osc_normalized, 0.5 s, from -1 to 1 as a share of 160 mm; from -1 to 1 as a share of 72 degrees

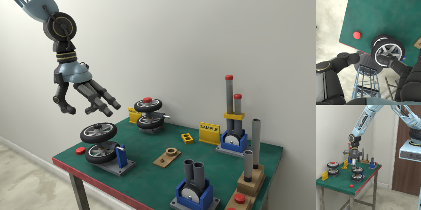R 562 263 171, 1 0 -100, 35 -94 1, 39, tips 0 -32 158, 30 125 157, 0 30 160, -30 124 157. Camera 163 -387 420, 74 58 -33, 59 -80 -11

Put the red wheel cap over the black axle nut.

[-0.011, 0.302, -0.424, -0.011, 0.002, 0.524, 0.48, 0.000, 0.000, 0.000, 0.000, 0.000, 0.000, 0.000, 0.000, 0.000, 0.000, 0.000, 0.000]
